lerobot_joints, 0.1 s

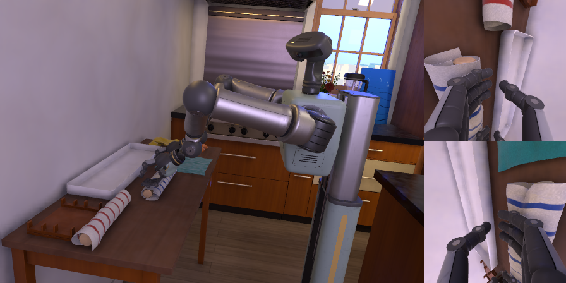R joints 104 23 -121 110 -57 -45 -7, 644 -99 64, 76 -1 -65, -65 0 -76, 12, tips 0 -16 145, 23 13 146, 0 14 146, -23 13 146. L joints 106 18 -123 109 -56 -45 -3, 641 72 65, 77 -1 -64, 64 -1 77, 12, tips 0 16 145, 23 -14 146, 0 -14 147, -23 -14 147. Torso joints 684. Base. Camera 268 1153 545, 11 -96 -27, -99 -13 8
{"right_j1.pos": 104.1, "right_j2.pos": 22.6, "right_j3.pos": -120.9, "right_j4.pos": 109.9, "right_j5.pos": -57.3, "right_j6.pos": -45.5, "right_j7.pos": -6.8, "right_grip.pos": 10, "right_thumb_x.pos": 0.0, "right_thumb_y.pos": -16.3, "right_thumb_z.pos": 145.0, "right_index_x.pos": 23.0, "right_index_y.pos": 13.5, "right_index_z.pos": 145.9, "right_middle_x.pos": 0.0, "right_middle_y.pos": 13.5, "right_middle_z.pos": 146.1, "right_ring_x.pos": -23.0, "right_ring_y.pos": 13.3, "right_ring_z.pos": 146.2, "left_j1.pos": 105.6, "left_j2.pos": 18.0, "left_j3.pos": -123.0, "left_j4.pos": 109.3, "left_j5.pos": -56.1, "left_j6.pos": -45.3, "left_j7.pos": -3.4, "left_grip.pos": 10, "left_thumb_x.pos": 0.0, "left_thumb_y.pos": 16.4, "left_thumb_z.pos": 144.8, "left_index_x.pos": 23.0, "left_index_y.pos": -13.5, "left_index_z.pos": 146.1, "left_middle_x.pos": 0.0, "left_middle_y.pos": -13.6, "left_middle_z.pos": 146.6, "left_ring_x.pos": -23.0, "left_ring_y.pos": -14.1, "left_ring_z.pos": 146.8, "t1.pos": 683.7, "forward.pos": 0.0, "left.pos": 0.0, "turn_left.pos": 0.0}

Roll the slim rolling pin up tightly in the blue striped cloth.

{"right_j1.pos": 103.4, "right_j2.pos": 22.5, "right_j3.pos": -121.9, "right_j4.pos": 108.2, "right_j5.pos": -54.4, "right_j6.pos": -46.9, "right_j7.pos": -9.2, "right_grip.pos": 13, "right_thumb_x.pos": 0.0, "right_thumb_y.pos": -16.6, "right_thumb_z.pos": 145.1, "right_index_x.pos": 23.0, "right_index_y.pos": 17.5, "right_index_z.pos": 146.9, "right_middle_x.pos": 0.0, "right_middle_y.pos": 17.6, "right_middle_z.pos": 147.1, "right_ring_x.pos": -23.0, "right_ring_y.pos": 17.9, "right_ring_z.pos": 147.2, "left_j1.pos": 105.6, "left_j2.pos": 17.5, "left_j3.pos": -124.5, "left_j4.pos": 107.6, "left_j5.pos": -53.1, "left_j6.pos": -45.9, "left_j7.pos": -5.2, "left_grip.pos": 12, "left_thumb_x.pos": 0.0, "left_thumb_y.pos": 16.3, "left_thumb_z.pos": 145.6, "left_index_x.pos": 23.0, "left_index_y.pos": -16.6, "left_index_z.pos": 147.0, "left_middle_x.pos": 0.0, "left_middle_y.pos": -16.6, "left_middle_z.pos": 146.5, "left_ring_x.pos": -23.0, "left_ring_y.pos": -15.5, "left_ring_z.pos": 146.3, "t1.pos": 684.0, "forward.pos": 0.0, "left.pos": 0.0, "turn_left.pos": 0.0}
